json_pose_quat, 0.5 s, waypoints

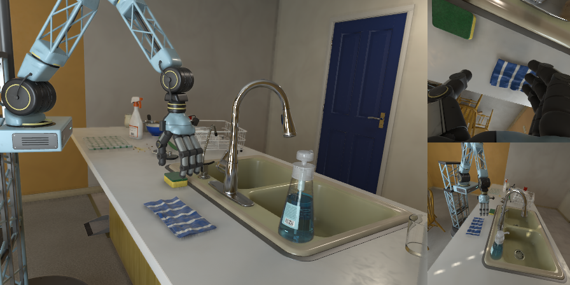R 545 -329 1040, 1 0 -100, 49 -87 0, 115, tips 0 -71 176, 30 69 178, 0 68 178, -30 68 178. Camera 341 -1307 1332, 32 93 -21, 95 -31 5
{"arm": {"position": [0.545, -0.329, 1.040], "rotation": [0.001, 0.967, 0.254, 0.004], "gripper": 0.115, "thumb": [0.000, -0.071, 0.176], "index": [0.030, 0.069, 0.178], "middle": [0.000, 0.068, 0.178], "ring": [-0.030, 0.068, 0.178]}}

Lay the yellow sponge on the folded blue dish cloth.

{"arm": {"position": [0.561, -0.252, 1.036], "rotation": [0.001, 0.848, 0.529, 0.003], "gripper": 0.098, "thumb": [0.000, -0.063, 0.176], "index": [0.030, 0.059, 0.178], "middle": [0.000, 0.059, 0.178], "ring": [-0.030, 0.060, 0.178]}}
